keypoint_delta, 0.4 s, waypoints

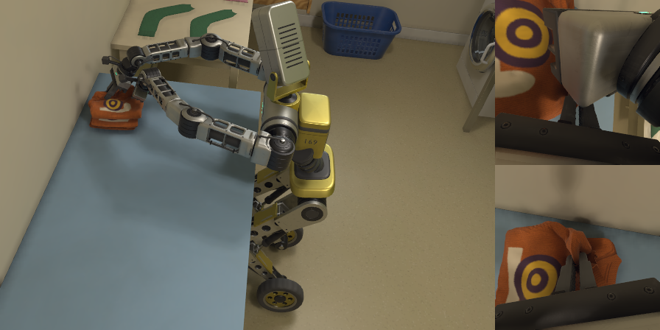R -417 1302 1664, -56 82 -12, -33 -8 94, 8. L -308 1291 1679, -36 77 52, 20 -48 85, 7. Base. Camera 1368, 7 70 71, 100 -10 0

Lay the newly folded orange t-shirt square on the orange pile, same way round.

R500504496501499498504501490 L505514503499507490495506480 B500500500
